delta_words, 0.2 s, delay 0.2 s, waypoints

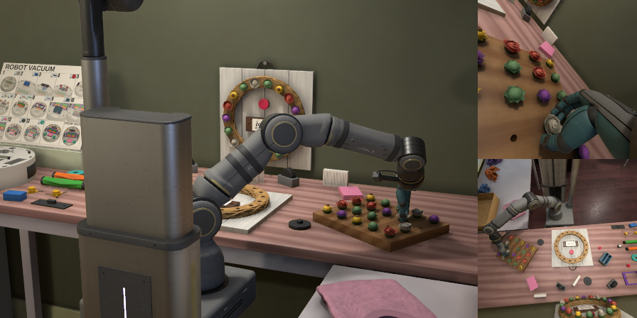R 413 560 1599, 0 100 0, 27 0 96, 33, tips 13 16 104, 20 62 105, 5 62 105. Base. Camera 1381, 0 25 97, 100 0 0

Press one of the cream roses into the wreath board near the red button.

R up 20 away 1 close 20t500500500i500491500m500499500 B500500500
